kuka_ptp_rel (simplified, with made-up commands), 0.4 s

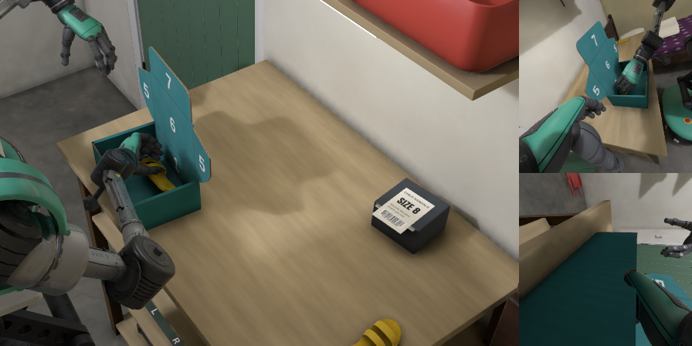R joints 44 0 -87 80 -7 -42 -2, 423 234 837, 76 1 -65, -1 100 1, 16, tips 15 32 123, 21 65 125, 4 61 124, -12 59 122, -28 61 109. L joints 0 57 26 87 92 -99 -57, 369 474 988, -13 -11 -99, -61 79 -1, 93, tips 15 7 124, 21 -101 125, 4 -101 126, -13 -101 122, -28 -101 104. Torso joints 324. Base. Camera -7 -960 1978, 37 63 -68, 86 -51 0

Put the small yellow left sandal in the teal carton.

R: PTP_REL {A1 -0.08, A2 0.06, A3 -0.02, A4 0.04, A5 -0.13, A6 0.02, A7 0.06}
R: GRIP(22.7)
R: SET_thumb({thumb_x -0.1, thumb_y -4.1, thumb_z -0.5})
R: SET_index({index_x 0.0, index_y 4.5, index_z -0.8})
R: SET_middle({middle_x -0.2, middle_y 4.9, middle_z -0.2})
R: SET_ring({ring_x 0.0, ring_y 5.0, ring_z 0.0})
R: SET_little({little_x 0.2, little_y 4.5, little_z 0.0})
L: PTP_REL {A1 -0.10, A2 -0.03, A3 0.12, A4 0.09, A5 0.00, A6 -0.02, A7 0.02}
L: GRIP(92.4)
